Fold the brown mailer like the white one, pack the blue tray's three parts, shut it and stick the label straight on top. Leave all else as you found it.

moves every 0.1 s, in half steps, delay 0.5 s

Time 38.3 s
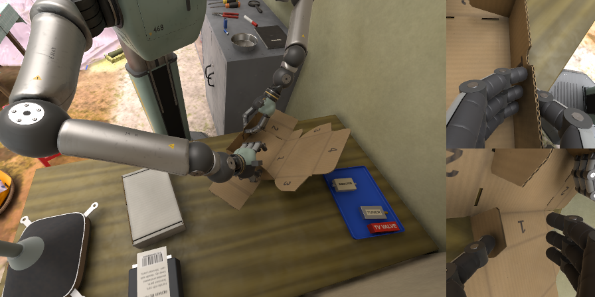C556 R534646338558566548493445583059t500461645i523537647m500537647r477538647e419569306 L529658380450573453427493568000t500512644i523498645m500496645r477493645e578572481

R489496500
R463478497t500499500
R442466497e447476481
R430466482e435470481
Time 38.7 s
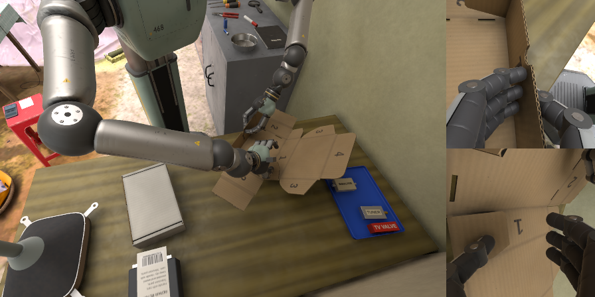C556 R545651342558566548493445583059t500460645i523537647m500537647r477538647e431572309 L529658380450573453426494567000t500512644i523498645m500496646r477493645e578572481

R430476471
R446486468
R463494472t500501500
R480496484
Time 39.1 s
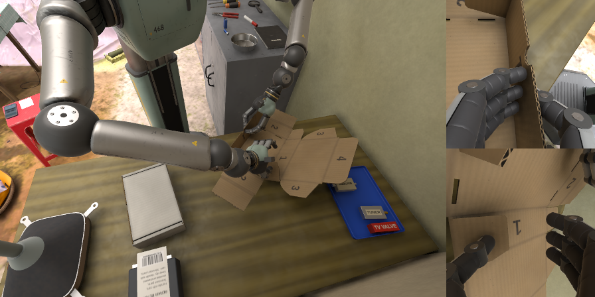C556 R539648342558566548493445583060t500460645i523537647m500537647r477538647e426571307 L529658380450573453426494567000t500512644i523498645m500496646r477493645e578572481

hold
hold
hold
R500500500
